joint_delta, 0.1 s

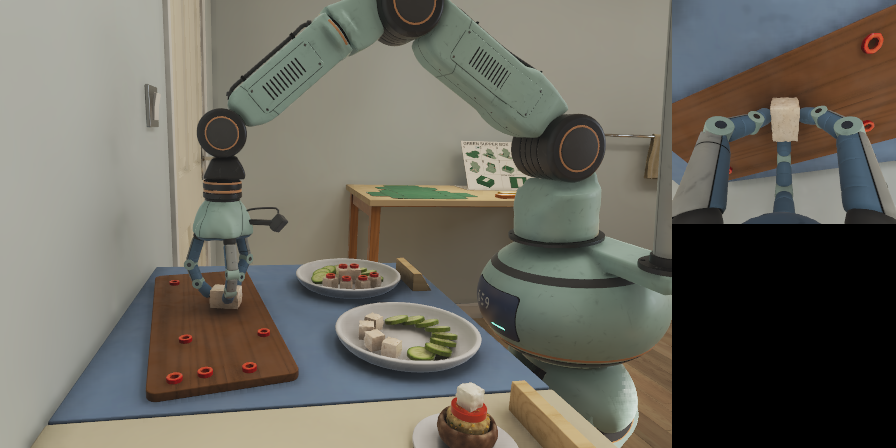R joints -3 43 82 0 48 -44, 574 36 46, 1 0 -100, 67 74 1, 34, tips 0 -24 147, 22 14 147, -22 13 146. Torso joints 291. Base. Camera 525 780 309, -17 -96 -20, -98 17 3

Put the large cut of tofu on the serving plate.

R496472518499510497485t500502499i498498499m502499500
